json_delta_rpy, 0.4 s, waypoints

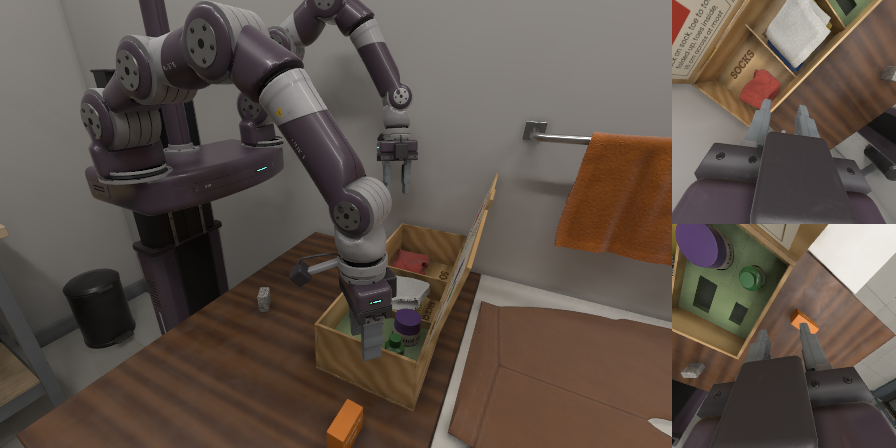R 570 -177 163, 5 4 -100, 71 -70 1, 44. L 460 238 274, 13 -17 -98, -82 -57 -1, 37. Base. Camera 723 -531 532, -46 79 -41, 87 50 -1

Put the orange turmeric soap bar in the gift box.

{"right": {"position": {"x": -0.7, "y": -36.6, "z": -14.4}, "rotation": {"roll": -1.4, "pitch": 1.4, "yaw": 20.4}, "grip": 0.50}, "left": {"position": {"x": 0.0, "y": 0.1, "z": 0.0}}}
